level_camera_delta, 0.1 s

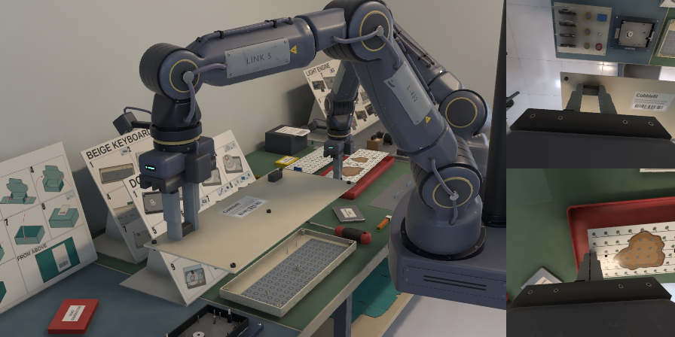R 238 698 1852, 0 100 1, 50 -1 87, 0. L -108 394 855, 1 100 0, 55 -1 84, 27. Base. Camera 754, -1 34 94, 100 2 0

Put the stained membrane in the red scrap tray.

R498523500500501500499 L500499501500500499473 B500500500
